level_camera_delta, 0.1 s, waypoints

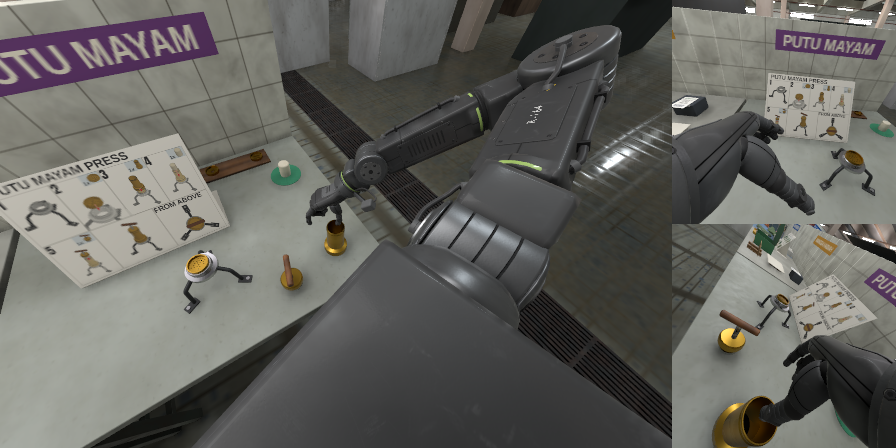R -31 477 337, -4 100 -7, -100 -4 -3, 40, tips 13 3 105, 13 75 105, 5 36 62, -9 34 55, -18 33 50. L -471 347 -7, 43 71 56, 79 -1 -61, 81, tips 13 10 103, 18 -89 104, 3 -90 105, -11 -90 102, -24 -88 86. Base. Camera 628, 0 82 57, 100 0 0

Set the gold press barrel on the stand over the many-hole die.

R530502511508489496499t500499500i500501500m500500500r500500499l499500499 L500500500 B500500500
